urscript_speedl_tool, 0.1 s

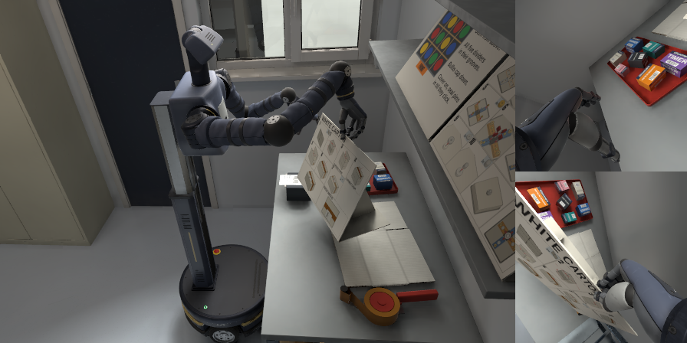R 255 677 1147, -32 81 -49, 84 48 26, 0, tips 15 41 123, 21 53 126, 2 52 124, -12 50 119, -27 53 108. L 192 926 1634, 0 100 0, -100 0 6, 96, tips 15 12 123, 21 -106 124, 4 -106 125, -13 -107 122, -28 -104 102. Base. Camera 1095, -4 57 82, 100 8 0

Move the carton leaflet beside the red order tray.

speedl(in_tool([0.000, 0.000, 0.000, 0.00, 0.00, 0.00]), a=5) # right
rq_move(255) # right
set_thumb([0.000, 0.000, 0.000]) # right
set_index([0.000, 0.000, 0.000]) # right
set_middle([0.000, 0.000, 0.000]) # right
set_ring([0.000, 0.000, 0.000]) # right
set_little([0.000, 0.000, 0.000]) # right
speedl(in_tool([-0.004, -0.002, -0.008, 0.00, 0.00, 0.00]), a=5) # left
rq_move(0) # left
set_thumb([0.000, 0.000, 0.000]) # left
set_index([0.000, 0.000, 0.000]) # left
set_middle([0.000, 0.000, 0.000]) # left
set_ring([0.000, 0.000, 0.000]) # left
set_little([0.000, 0.000, 0.000]) # left
set_base([0.000, 0.000, 0.61])
